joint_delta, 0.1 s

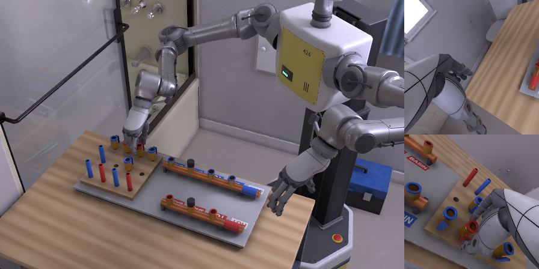R joints 52 52 -57 108 51 -60 34, 682 -160 76, 0 0 -100, 84 54 0, 27, tips 14 20 134, 16 79 135, 6 47 80, -11 44 71. L joints 21 108 -12 105 -83 58 -160, 525 457 304, 0 0 -100, -100 0 0, 104, tips 9 10 133, 25 -112 135, 6 -113 135, -11 -113 131. Torso joints 702. Base. Camera 1162 1071 1230, -39 -66 -64, -86 52 0

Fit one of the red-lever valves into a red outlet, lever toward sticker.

R498499499500496501501495t501502500i500495500m500500500r500500500 B500500500
